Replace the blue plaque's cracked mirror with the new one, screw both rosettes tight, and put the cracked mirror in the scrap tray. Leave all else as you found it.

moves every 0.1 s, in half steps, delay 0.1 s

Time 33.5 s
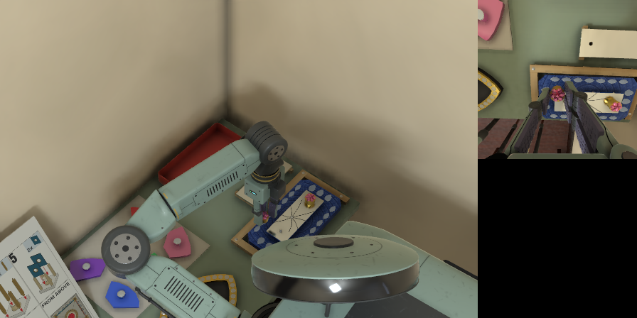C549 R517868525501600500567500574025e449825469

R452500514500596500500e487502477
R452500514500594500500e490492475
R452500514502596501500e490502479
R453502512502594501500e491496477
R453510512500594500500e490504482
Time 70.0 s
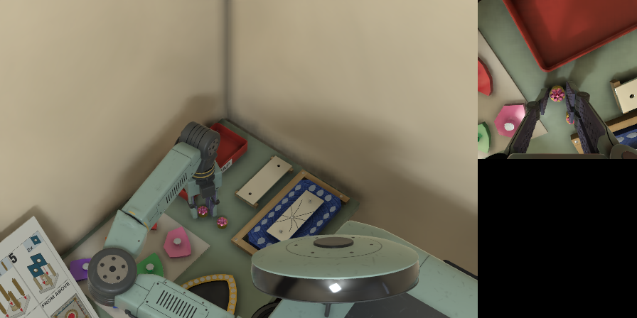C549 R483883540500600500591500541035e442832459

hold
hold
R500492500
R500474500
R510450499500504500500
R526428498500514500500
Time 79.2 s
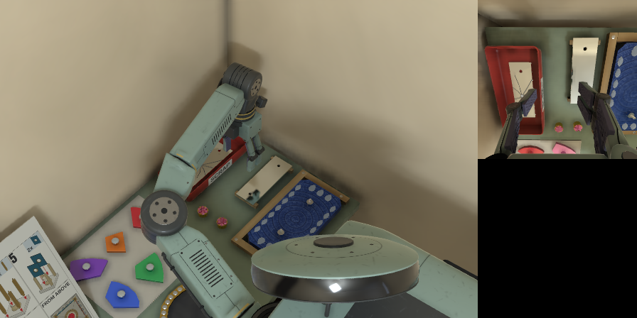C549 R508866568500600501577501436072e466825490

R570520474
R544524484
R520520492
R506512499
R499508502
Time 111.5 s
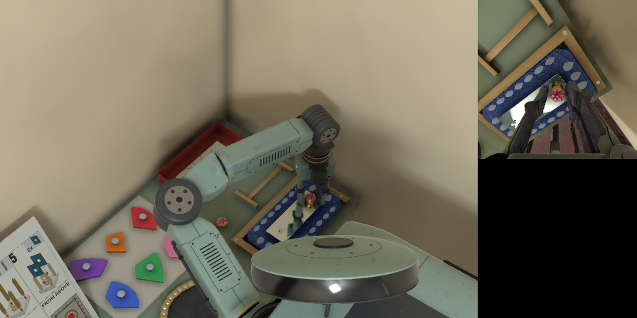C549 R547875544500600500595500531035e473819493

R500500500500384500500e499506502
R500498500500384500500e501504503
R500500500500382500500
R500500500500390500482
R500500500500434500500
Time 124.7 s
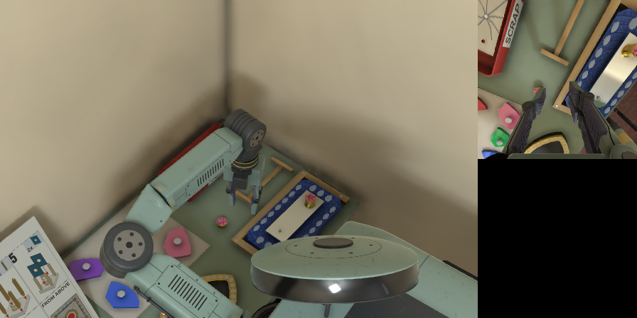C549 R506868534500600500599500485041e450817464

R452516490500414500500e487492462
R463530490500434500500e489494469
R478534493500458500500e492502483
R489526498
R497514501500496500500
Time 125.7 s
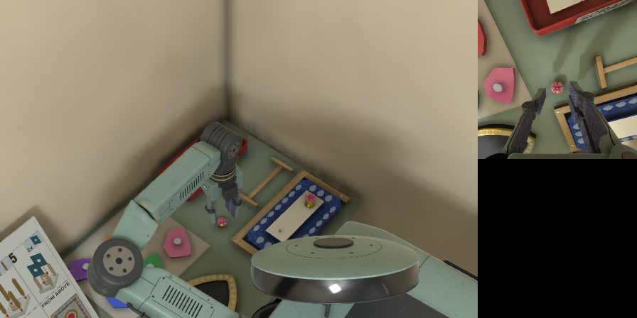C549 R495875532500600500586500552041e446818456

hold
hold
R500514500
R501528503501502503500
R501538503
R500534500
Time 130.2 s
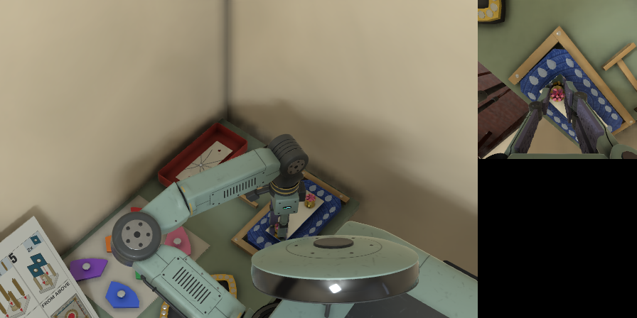C549 R529874522499600500487500599025e454818472

hold
hold
hold
hold
R500498500
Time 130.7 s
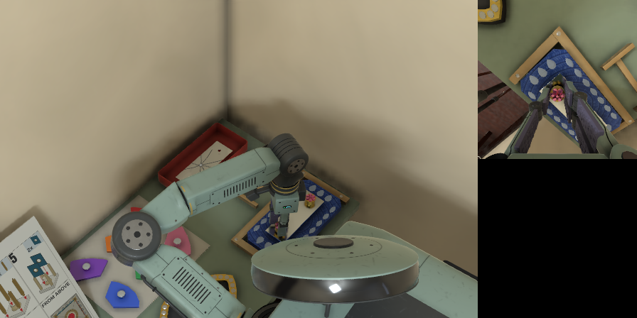C549 R529874522499600500487500599025e454818472

R500494500
hold
hold
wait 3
R500500500501500498500
hold
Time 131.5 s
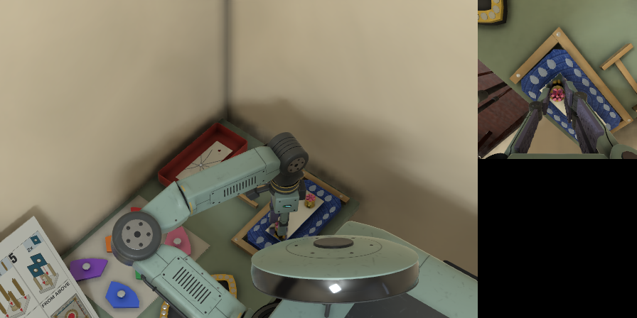C549 R529873522499600500487500599025e454818472

R501502498
R501506498
R500508500
R499508502
R500506500
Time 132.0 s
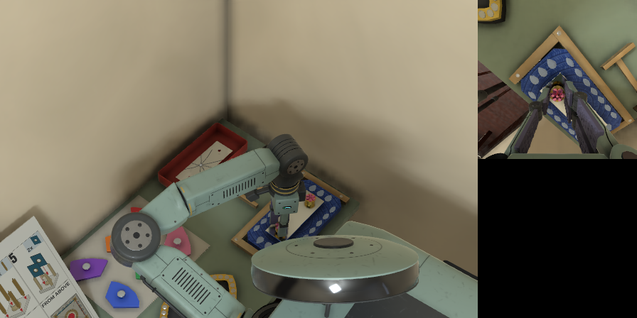C549 R529874522500600501487499599025e454818472

hold
hold
R500502500500546500500
R500502500500592500500
R500502500500618500500e494550520
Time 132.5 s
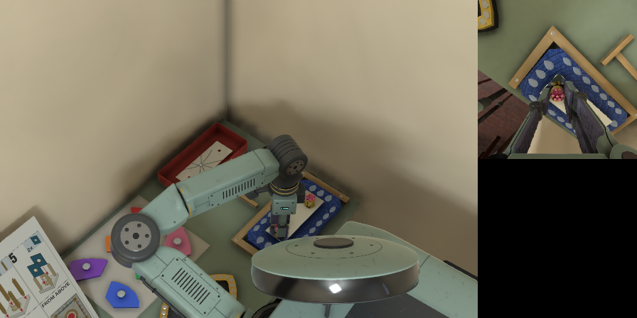C549 R529874522500600500507500600025e453819472

R500502500500618500500
R500502500500618500500
R500502500500618500500e500516507
R500502500500618500500e502506504
R500502500500618500500e501494498
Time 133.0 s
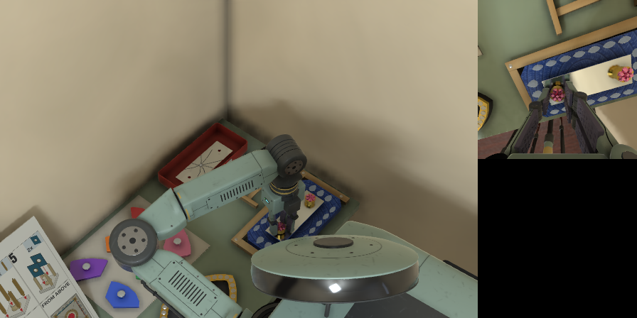C549 R529874522500600500590500544025e452829476

R500502500500618500500
R500502500500620500500e501496498
R500502500500618500500
R501502498502618501500e502490497
R501502498500618500500e502498501
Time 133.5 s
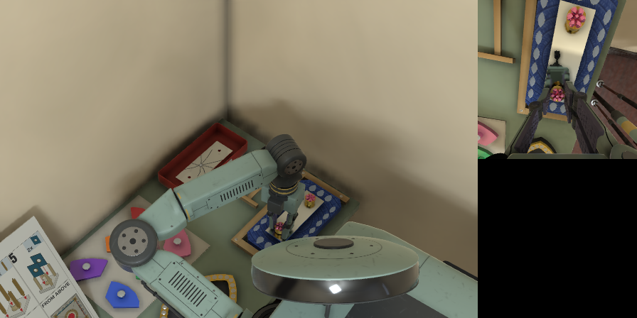C549 R529874522501600500583500444025e452829476

R501502498500618500500e501492498
R500502500500618500500e501504503
R500502500500616500500e502498501
R500502500500618500500e502500501
R500502500502618501500e501506503
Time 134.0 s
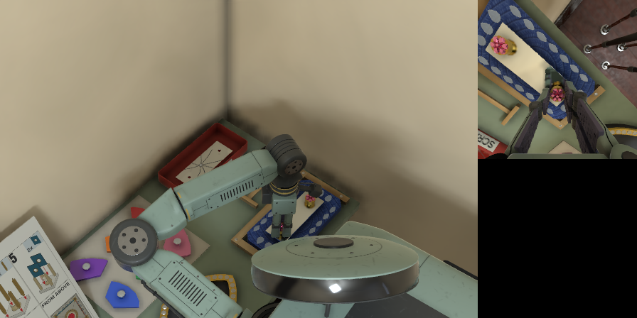C549 R529874522500600500493500400025e452829476

R500502500502618501500e500500500
R500502500500618500500e500500500
R500502500500616500500e499494497
R500502500500620500500
R500502500500616500500e500500500
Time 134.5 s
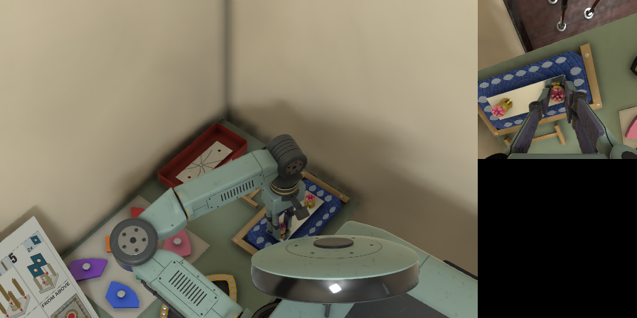C549 R529874522500600500410500456025e452828476

R500502500500618500500e500502500
R500502500500618500500e499496497
R500500500500612500500e500500500
R500500500500570500500
R500500500500528500500
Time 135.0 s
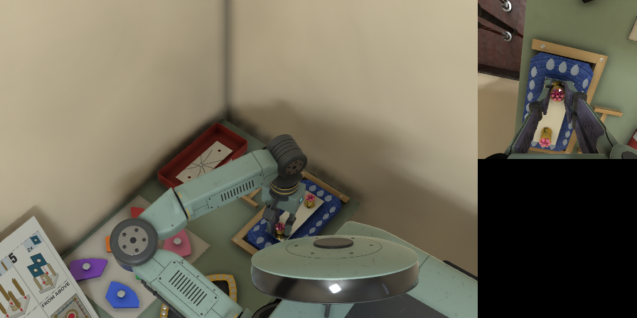C549 R529874522500600500415500552025e452829476

hold
hold
R500500500500494500510
R500500500500484500500
R500500500500448500500
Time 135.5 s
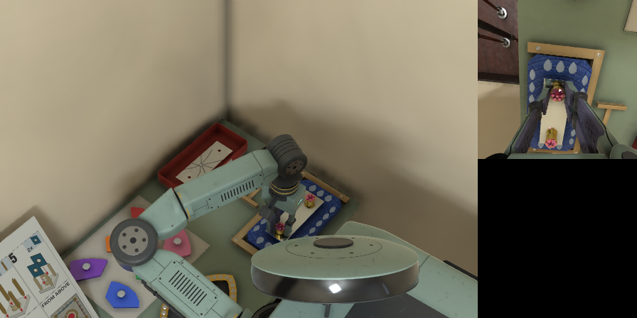C549 R529874522500600500416500554029e452829476

R500500500500410500500
R500500500500386500500
R500500500500384500500
R499500502500382500500e503468485
R500500500500382500500e501478488
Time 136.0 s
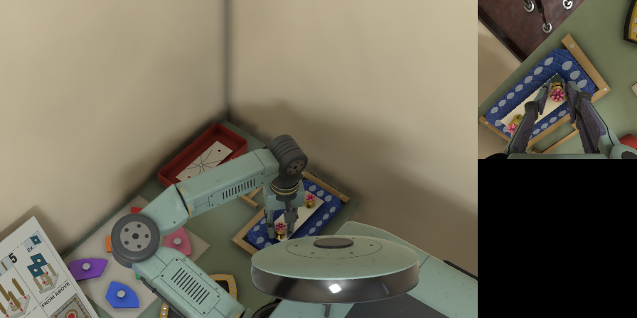C549 R529875522500600500404500474035e453821473

R500500500500384500500e499496497
R500500500500386500500e498500499
R500500500500386500500e496510502
R500500500500384500500e498500499
R500500500500382500500e498510503
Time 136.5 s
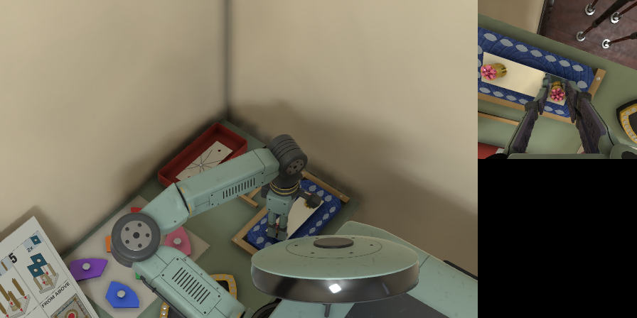C549 R529875522500600500474500403035e453819472

R500500500500384500500
R500500500500382500500e500502500
R500500500500384500500e501494498
R500500500500384500500e498508503
R500500500500382500500e501494498
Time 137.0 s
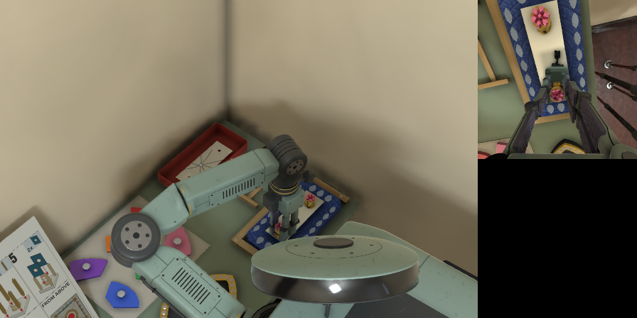C549 R529875522500600500570500429035e453819472

R500500500500384500500e500502500
R500500500500382500500e500500500
R500500500500384500500e498510503
R500500500500384500500e500500500
R500500500500382500500e500502500
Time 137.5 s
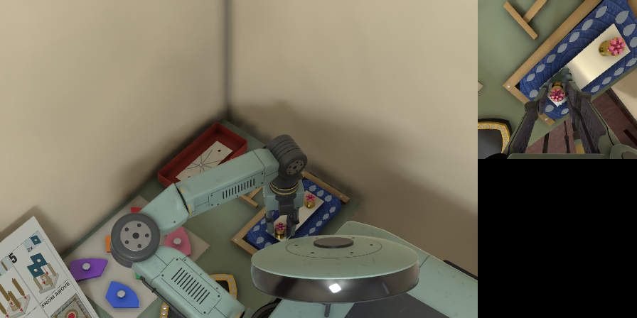C549 R529875522500600500597500524035e453819472

R500500500500382500500e501494498
R500500500500384500500e500500500
R500500500500382500500e503486495
R500500500500382500500e500500500
R500500500500392500482e501494498
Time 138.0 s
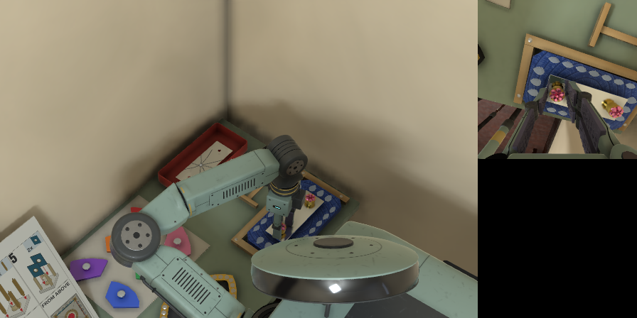C549 R529875522500600500528500596035e454818472

R500500500498432499500
R500500500500486500500
R500500500500548500500
R500500500500590500500
R500500500500612500500e492550519
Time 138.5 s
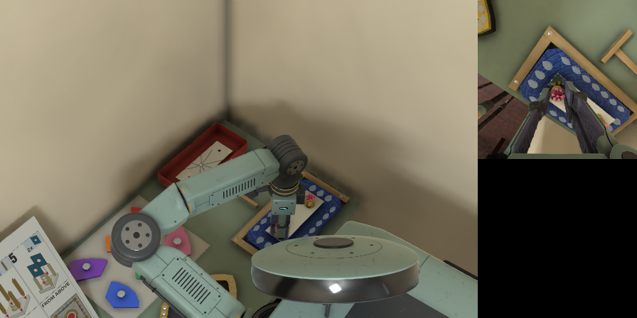C549 R529874522500600500502500600025e454818472

R500500500500618500500
R500500500500618500500
R500500500500616500500e498516506
R500500500500616500500
R500500500500616500500e500502500
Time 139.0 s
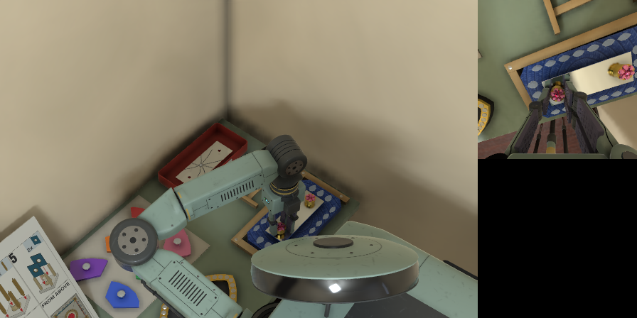C549 R529875522500600500591500541025e452828476

R500500500500616500500e500500500
R500500500500616500500e501494498
R500500500500616500500e501494498
R500500500500618500500
R500500500500616500500e500500500
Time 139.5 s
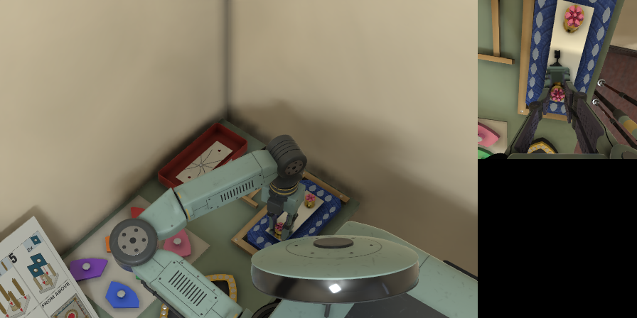C549 R528875522500600500581500442025e452828476

R502500501500616500500e500498500
R502500501500616500500e501488496
R500500500500616500500
R500500500500616500500e500498500
R501500498500618500500e499504502
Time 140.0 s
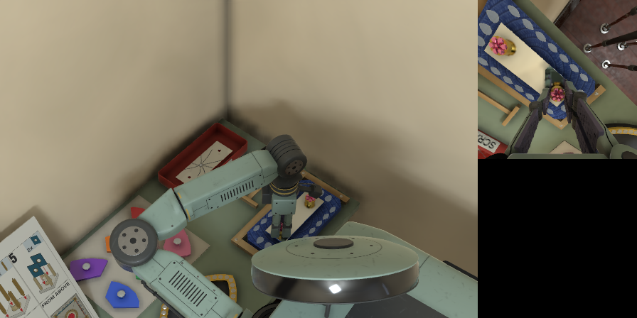C549 R529875522500600500492500400025e452829476

R501500498500618500500e499494497
R500500500500616500500e500502500
R500500500500616500500e499494497
R500500500500616500500e500498500
R500500500500616500500e499506502
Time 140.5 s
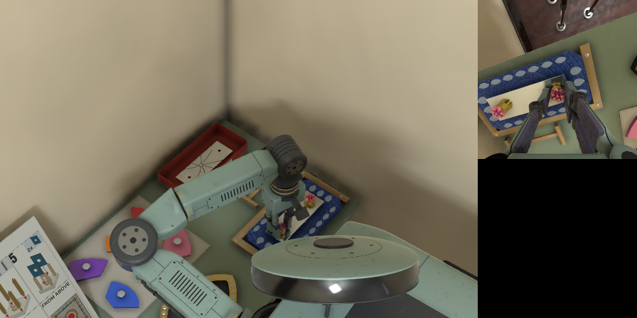C549 R529875522500600500410500457025e452829476

R500500500500618500500e500500500
R500500500500616500500
R500500500500608500500
R500500500500572500500
hold
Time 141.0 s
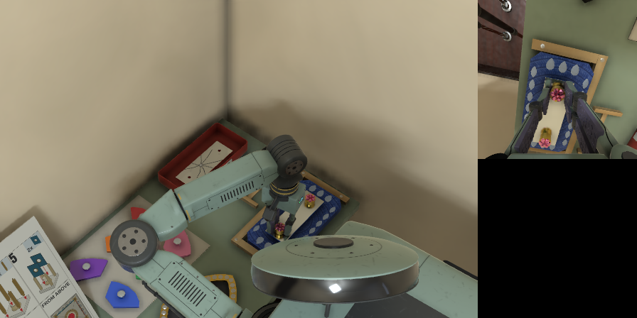C549 R529875522500600500415500552025e452832477

hold
R500500500500500500500
R500500500500500500510
R500500500500496500500
R500500500500486500500
R500500500500448500500
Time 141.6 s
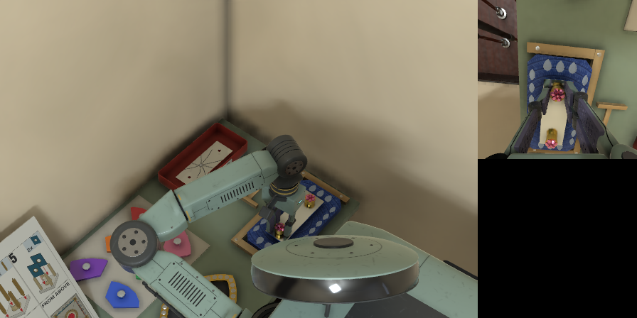C549 R529875522500600500417500556029e452833478

R500498500500408500500
R500498500500388500500
R500500500500386500500e502452479
R500500500500382500500
R500500500501384498500
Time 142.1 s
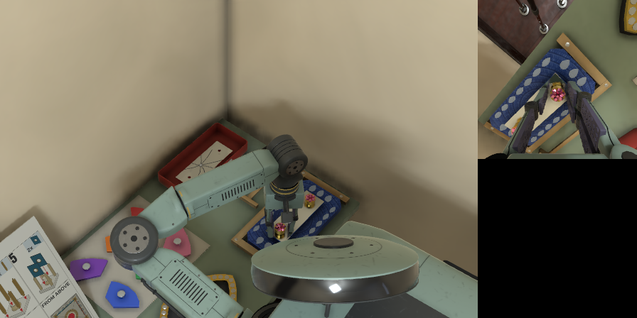C549 R529875522500600500401500484035e453824475

R500500500501384498500e502480489
R500500500500382500500e499496497
R500500500500382500500e498508503
R500500500500384500500e500500500
R500500500500384500500e500500500
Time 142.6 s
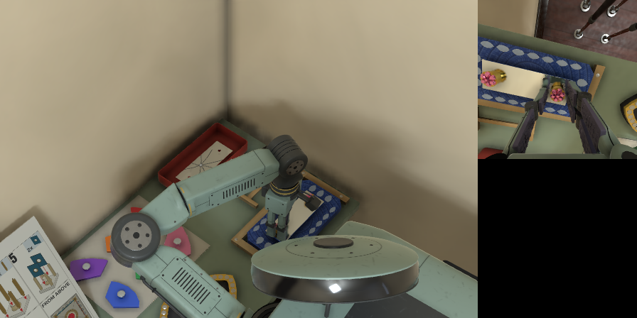C549 R529875522500600500464500407035e453819472

R499500502500382500500e501496498
R500500500500382500500e499504502
R500500500500384500500e499496497
R500500500500384500500e500500500
R500500500500384500500e499496497
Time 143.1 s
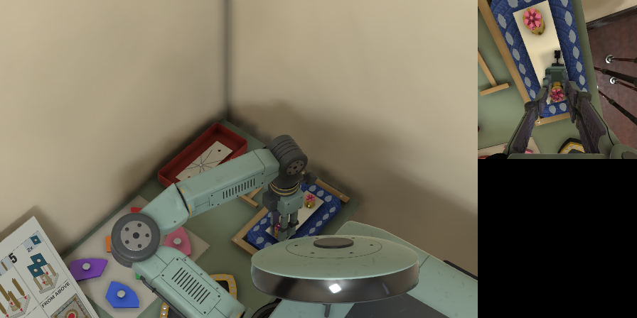C549 R529875522500600500563500422035e453819472

R500500500500382500500e499504502
R500500500500382500500e498508503
R500500500500384500500e499504502
R500500500500384500500e500502500
R500500500500384500500e501496498
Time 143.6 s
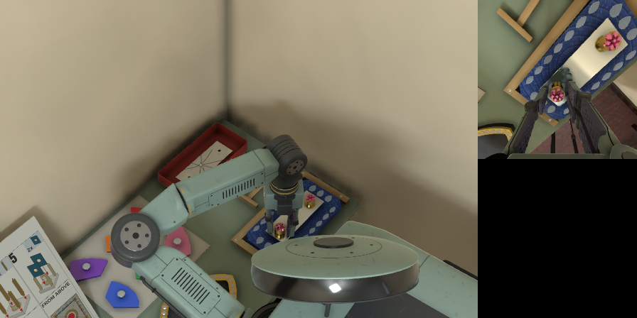C549 R529875522500600500599500515035e453819472

R500500500500382500500e500500500
R500500500500384500500e501496498
R500500500500384500500e500502500
R500500500500384500500e501496498
R500500500500392500482
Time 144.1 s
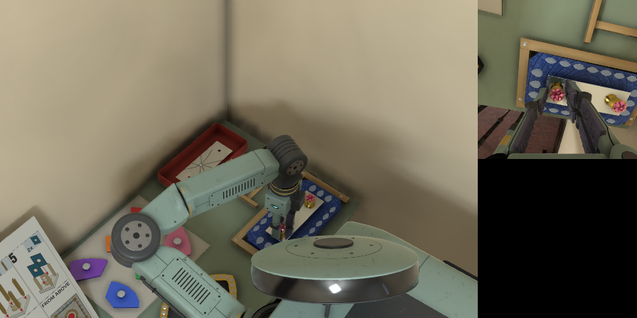C549 R529875522500600500538500593035e453819472

R500500500500432500500
R500498500500486500500
R500500500500546500500e492526509
R500500500500590500500
R500500500500614500500
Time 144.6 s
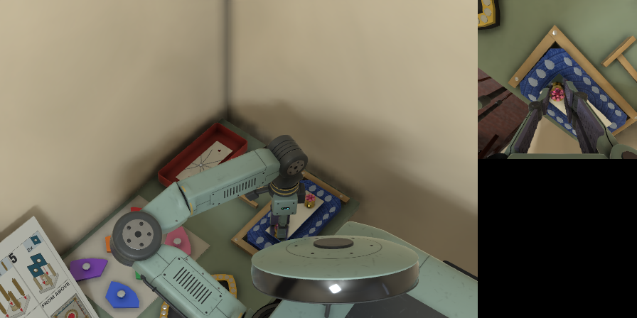C549 R529875522500600500501500600025e454817472

R500500500500618500500e494552520
R499500502500616500500
R499500502500618500500e498528511
R501500503500618500500e499508504
R502500501500616500500e501504503
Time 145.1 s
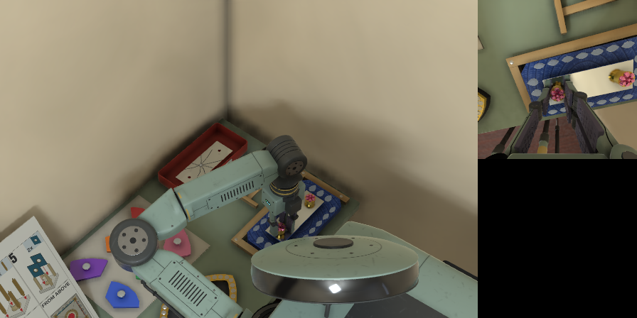C549 R529875522500600500587500550025e452829476

R502500501500616500500e500498500
R500500500500618500500e500500500
R500500500500616500500e499494497
R500500500500616500500
R500500500500616500500e501496498
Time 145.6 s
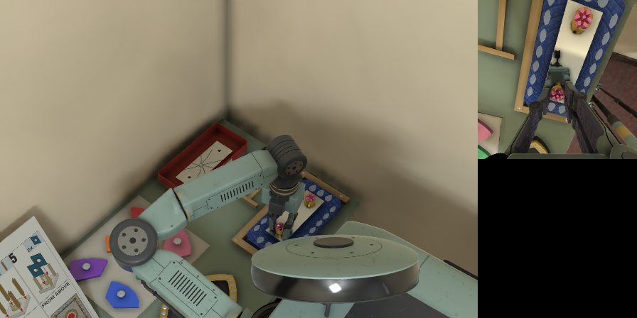C549 R529875522500600500587500451025e452829476

R500500500500616500500
R500500500500616500500e501496498
R500500500500618500500e500498500
R501500498500618500500e501492498
R501500498500618500500e500498500
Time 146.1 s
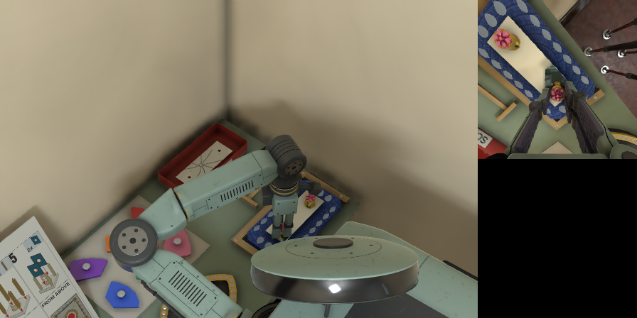C549 R529875522500600500502500400025e452829476

R500500500500616500500e501506503
R500500500500616500500e500500500
R500500500500618500500
R500500500500618500500e499494497
R500500500500618500500e500498500
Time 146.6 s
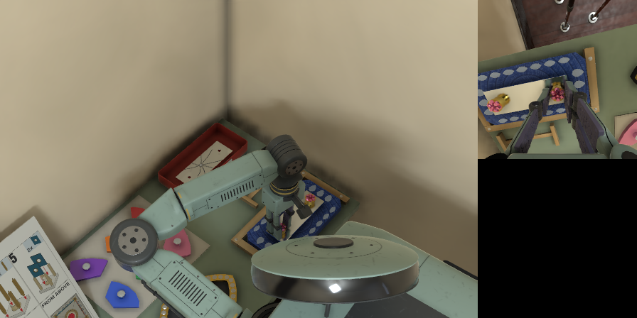C549 R529875522500600500415500447025e452830476

R500500500500614500500e499488494
R500500500500616500500e500500500
R500500500500610500500
R500500500500570500500
R500500500500530500500
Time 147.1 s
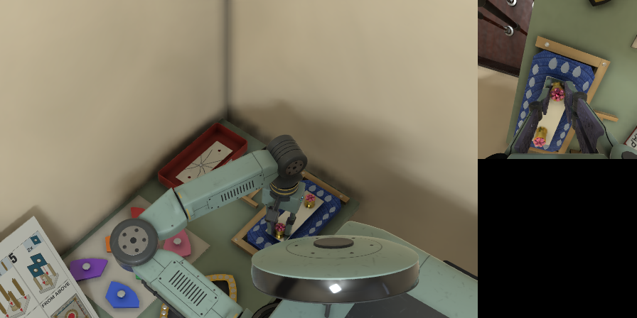C549 R529875522500600500411500545025e452830477

hold
hold
R500500500500496500510
R500500500500484500500
R500500500500448500500
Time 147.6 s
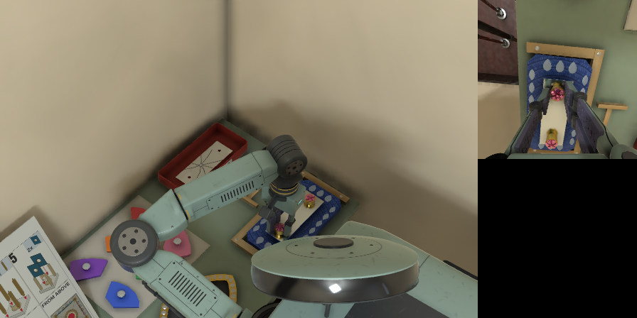C549 R529875522500600500417500556027e452831477

R500500500500408500500
R500500500500388500500
R500500500501384498500
R500500500501384498500
R500500500500384500500e503470488
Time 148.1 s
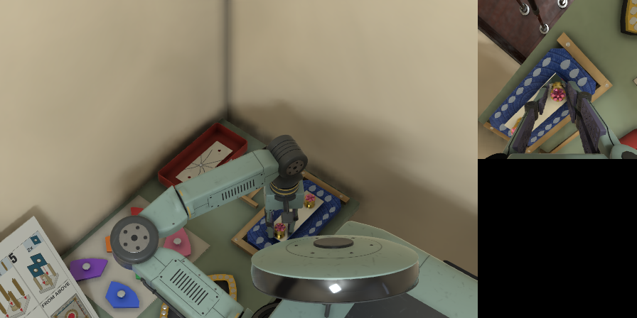C549 R529875522500600500401500483035e453823474

R500498500500382500500e503484495
R500500500500382500500e500500500
R500500500500386500500e499498497
R500500500500384500500e500500500
R500498500500382500500e499496497
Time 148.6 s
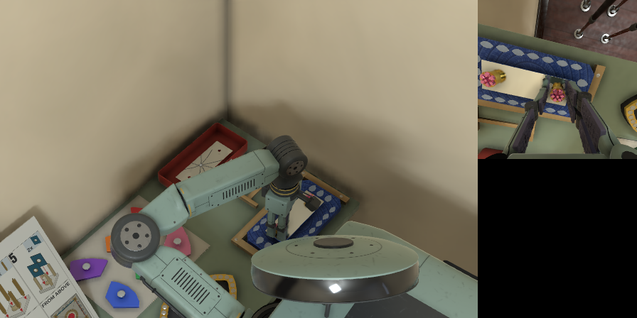C549 R529875522500600500464500407035e453819472

R500500500500384500500e497504501
R500500500500386500500e499496497
R500500500500386500500e498500499
R500500500500384500500e499496497
R500500500500384500500e498500499
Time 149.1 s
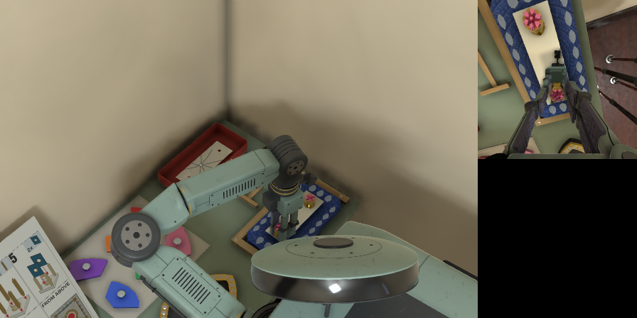C549 R529875522500600500562500422035e454819472

R500500500500382500500e499496497
R500500500500382500500e497514505
R500500500500384500500e498502499
R500500500500382500500e499504502
R500500500500382500500e501492496
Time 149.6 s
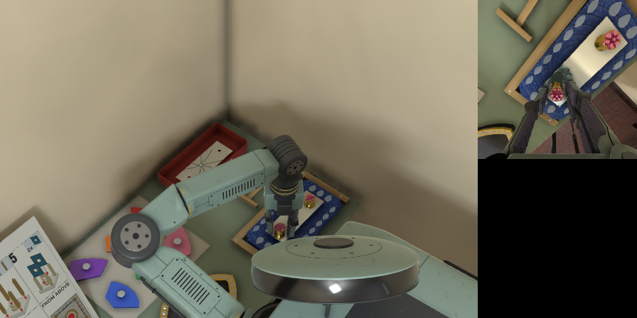C549 R529875522500600500599500514035e453820472

R500502500500384500500e499504502
R500500500500384500500e501494498
R500500500500382500500e499504502
R500500500500384500500e502492497
R500500500500392500482
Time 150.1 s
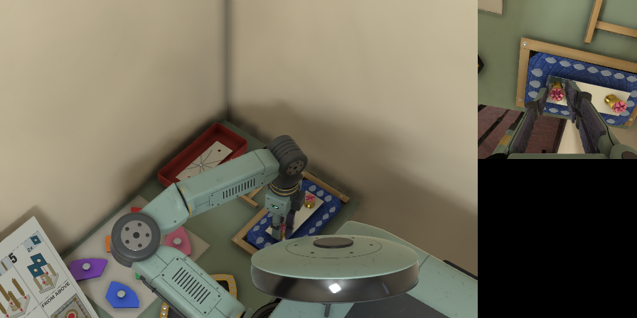C549 R529875522500600500537500593035e453819472

R500498500500432500500
R500498500500486500500
R499502502500548500500
R499502502500592500500e489546517
R499502502500612500500
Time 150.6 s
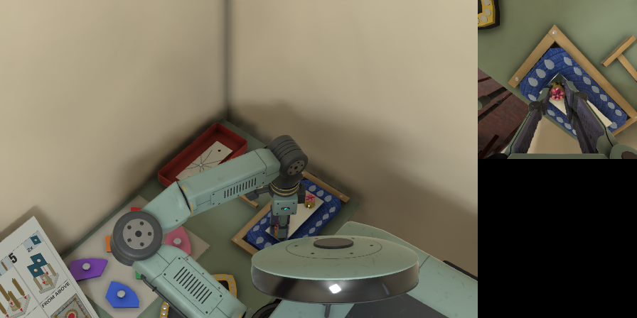C549 R529875522500600500502500600025e454816471

R499502502500618500500
R499502502500618500500e494552520
R499502502500618500500e496542517
R501502503500620500500e498514506
R501502503500620500500
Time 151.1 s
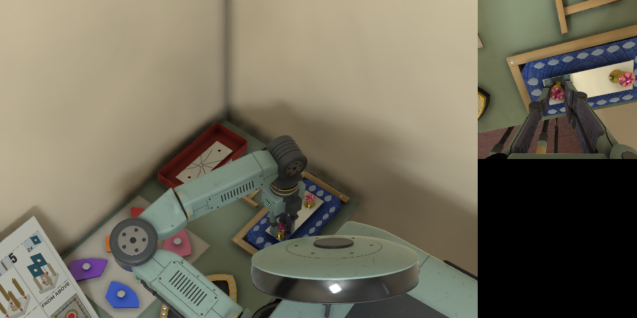C549 R529875522500600500586500552025e452829476

R501502503500618500500e502500501
R501502503500618500500e500502500
R502502501500618500500e501488496
R502502501500620500500
R502502501500618500500e500498500
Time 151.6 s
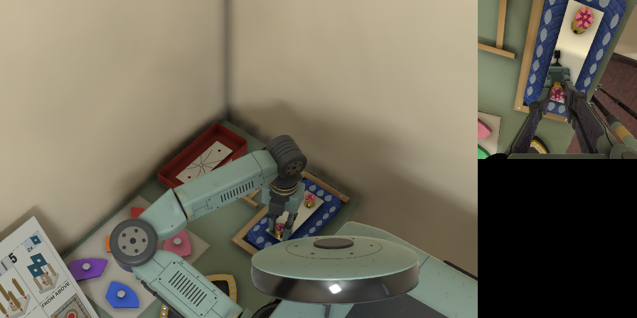C549 R528875522500600500588500452025e452828476

R502502501500618500500e498500499
R500502500500620500500e499506502
R501502498500618500500e499506502
R501502498500618500500e500502500
R501502498500618500500e501490496
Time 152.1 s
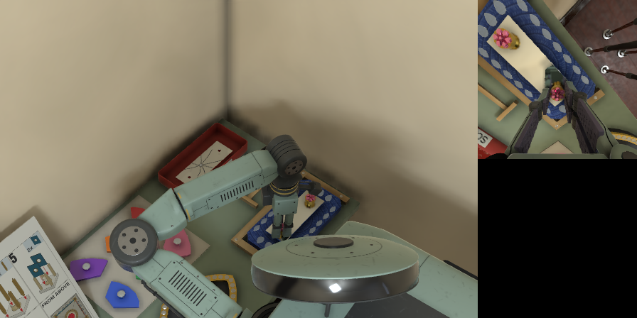C549 R528875522500600500503500400025e452829476

R501502498500618500500
R501502498500618500500e500498500
R500502500500616500500e501506503
R501502498500618500500e499496497
R500502500500616500500e500502500
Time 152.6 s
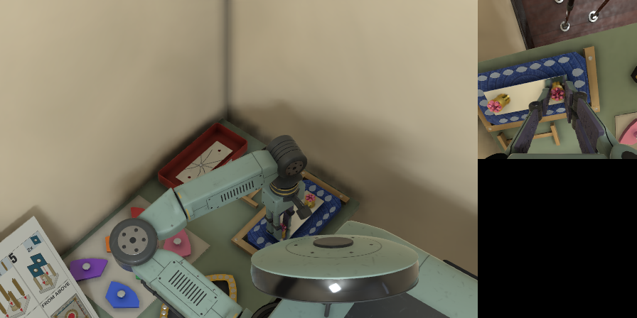C549 R529875522500600500415500448025e452829476

R498502499500620500500e501496498
R498502499500616500500e501496498
R498502499500610500500
R498502499500570500500
hold
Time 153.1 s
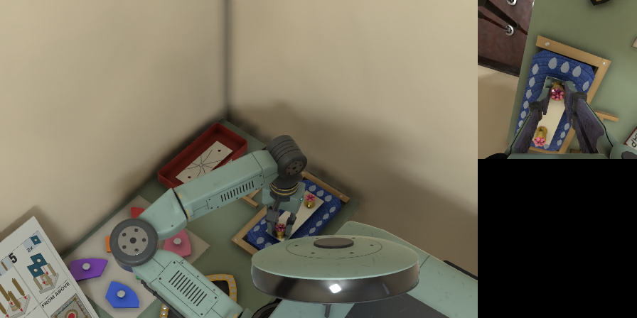C549 R529875522501600500411500545025e452829476

hold
hold
R498502499499496502510
R498502499499486502500
R500500500500450500500
